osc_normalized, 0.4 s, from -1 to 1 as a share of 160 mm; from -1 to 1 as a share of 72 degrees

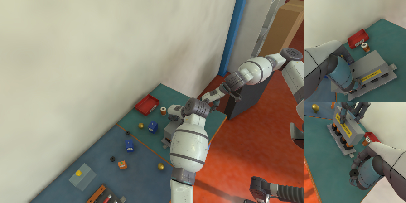R 594 -257 71, 0 1 -100, 94 34 0, 21, tips 22 37 153, 33 79 154, 9 77 154. L 732 -77 119, 0 0 -100, -97 26 0, 28, tips 21 -23 153, 23 -89 154, 9 -54 81. Base. Camera 555 453 923, 35 -57 -74, -90 -42 -10

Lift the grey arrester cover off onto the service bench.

[0.000, 0.000, 0.000, 0.000, 0.000, 0.000, 0.91, 0.000, 0.000, 0.000, -0.001, -0.007, -0.001, 0.000, 0.000, 0.000, -0.221, 0.057, 0.330, 0.000, 0.000, 0.000, 0.77, 0.000, 0.000, 0.000, 0.000, 0.000, 0.000, 0.000, -0.005, -0.011, 0.000, 0.000, 0.000]
